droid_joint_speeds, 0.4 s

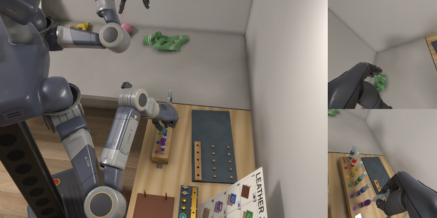R joints 79 75 -72 131 67 -84 37, 391 -242 196, 0 0 -100, 99 16 0, 1, tips 15 35 124, 16 58 125, 7 45 63, -10 43 55, -22 42 51. L joints -32 100 49 98 -70 -112 -56, 478 262 381, 0 0 -100, -100 0 0, 96, tips 15 12 123, 21 -106 124, 4 -106 125, -13 -107 122, -28 -104 102. Torso joints 510. Base. Camera 97 -908 1041, 28 63 -72, 91 -40 0

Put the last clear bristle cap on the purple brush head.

[0.06, -0.08, -0.15, 0.04, -0.13, 0.07, -0.02, 1.00, 0.001, -0.002, -0.001, -0.002, 0.002, 0.002, 0.000, 0.000, 0.000, 0.000, 0.000, 0.000, 0.000, 0.000, 0.000, 0.00, 0.01, 0.00, -0.01, 0.00, 0.00, 0.00, 0.00, 0.000, 0.000, 0.000, 0.000, 0.000, 0.000, 0.000, 0.000, 0.000, 0.000, 0.000, 0.000, 0.000, 0.000, 0.000, -0.002, 0.000, 0.000, 0.000]
